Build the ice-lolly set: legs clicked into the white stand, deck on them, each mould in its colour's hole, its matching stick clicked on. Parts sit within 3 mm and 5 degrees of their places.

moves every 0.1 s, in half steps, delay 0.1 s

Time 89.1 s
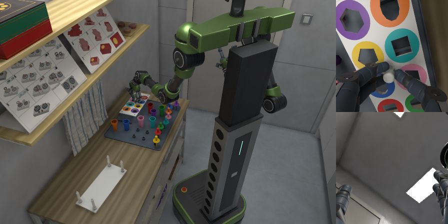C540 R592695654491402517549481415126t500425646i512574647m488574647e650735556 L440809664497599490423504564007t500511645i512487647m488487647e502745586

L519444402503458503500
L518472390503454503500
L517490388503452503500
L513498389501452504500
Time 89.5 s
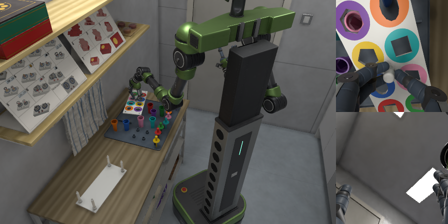C540 R592695654491402517549481415126t500425646i512574647m488574647e650735556 L443798649497600492411501546007t500511645i512487647m488487647e508750575

L514502391501452504500
L510500392501452504500
L510502392501452504500
L506500393501452504500
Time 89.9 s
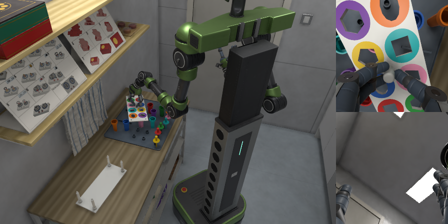C540 R592695654491402517549481415126t500425646i512574647m488574647e650735556 L445798631497600492402499519007t500511645i512487647m488487647e515754563

L506500393500452502500
L505500396500452502500
L503500396502452501500
L499502397501452504500
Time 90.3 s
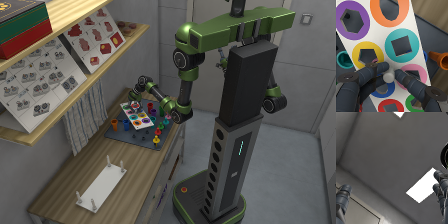C540 R592695654491402517549481415126t500425646i512574647m488574647e650735556 L446798613498600493400497491007t500511645i512487647m488487647e521755554

L497500398501452504500
L495500400501454504500
L495500400502454501500
L491500399502452501500
